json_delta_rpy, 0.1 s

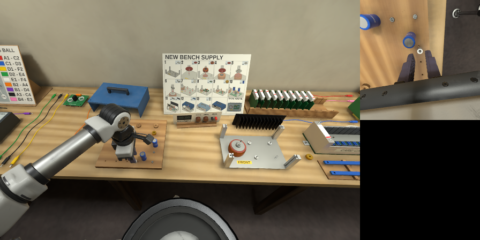R 551 182 60, 0 0 -100, -100 -9 0, 23. Base. Head 0 48. Camera 249 0 609, 67 0 -74, 0 -100 0

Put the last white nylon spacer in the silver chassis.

{"arm": {"position": {"x": 0.0, "y": 0.0, "z": -0.5}}}
